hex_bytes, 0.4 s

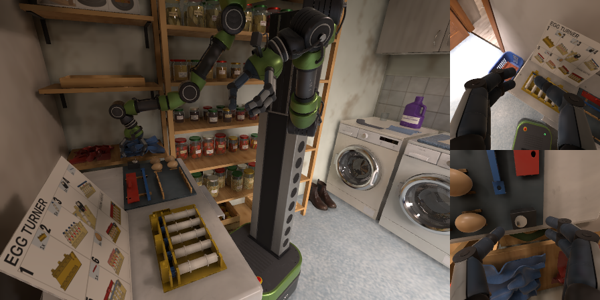R -470 450 1038, -14 99 -6, -90 -15 -41, 67, tips 0 -42 145, 12 41 146, -12 41 146. L 41 86 475, -43 71 -55, -79 0 61, 29, tips 0 24 146, 12 -23 146, -12 -23 147. Base. Camera 1388, 1 37 93, 100 -2 0

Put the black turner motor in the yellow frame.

7E47EAA0E7F68037FF78B800800800800800800800800800800800800800800800C3F800800800800800800800800800800800800
